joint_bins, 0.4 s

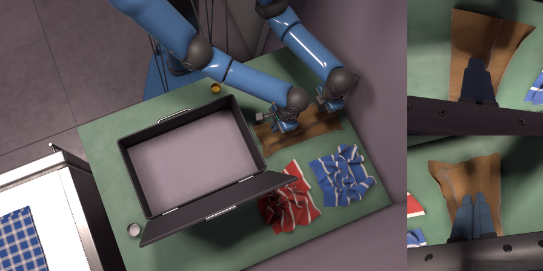R joints -46 31 55 -8 -89 -45, 468 139 76, 7 -13 -99, -100 -2 -7, 5. L joints 14 4 95 -2 -94 -103, 463 322 77, 7 5 -100, 100 2 7, 0. Torso joints 762. Base. Camera 674 -210 1339, -21 8 -97, 37 93 0

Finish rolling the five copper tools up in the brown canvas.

132 123 134 136 134 122 122 125 129 124 120 131 129 109 128 128 128 128
